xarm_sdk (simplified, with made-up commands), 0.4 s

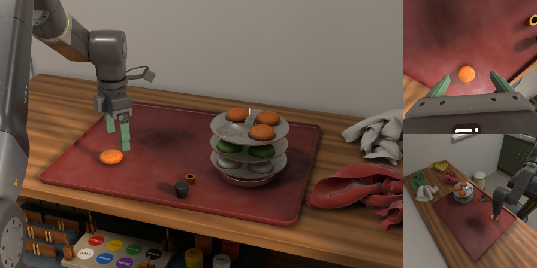R 54 577 76, 0 0 -100, 63 -78 1, 96. Base. Camera 502 -521 702, -19 86 -47, 98 21 -1
arm.set_servo_cartesian([54.0, 577.0, 76.0, 179.6, 0.0, 39.0])
arm.set_gripper_position(744)
base.move(0.0, 0.0, 0.0)

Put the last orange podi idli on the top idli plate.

arm.set_servo_cartesian([31.3, 576.2, 53.4, 180.1, 0.0, 39.4])
base.move(-0.2, -0.1, 0.0)
